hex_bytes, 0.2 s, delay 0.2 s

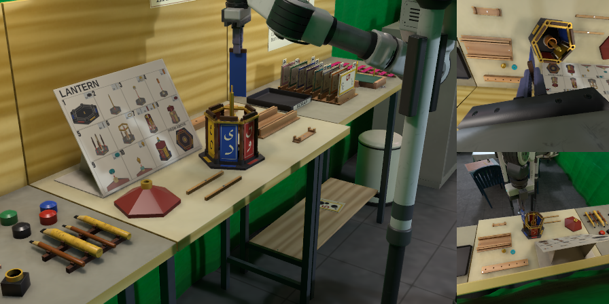R 27 364 1682, 0 100 1, -31 1 -95, 7. Base. Camera 677, 0 38 93, 100 0 0

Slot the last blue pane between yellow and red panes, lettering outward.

7F284A85B80880079BFFF800800800
